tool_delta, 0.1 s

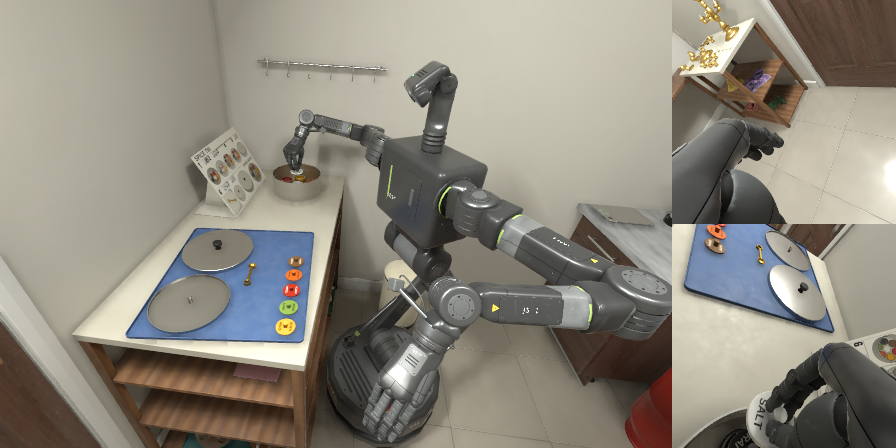R -154 583 1339, 0 100 -1, -51 -1 -86, 4, tips 15 32 124, 24 51 125, 6 50 124, -10 42 56, -22 42 51. L 127 580 309, 0 100 0, 72 0 70, 96, tips 15 12 123, 21 -106 124, 4 -106 125, -13 -107 122, -28 -104 102. Base. Camera 747, 3 55 84, 100 -5 0

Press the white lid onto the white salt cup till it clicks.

R466456503501499507496t502515496i497491496m500495497r500500500l500500500 L500500500 B500500500
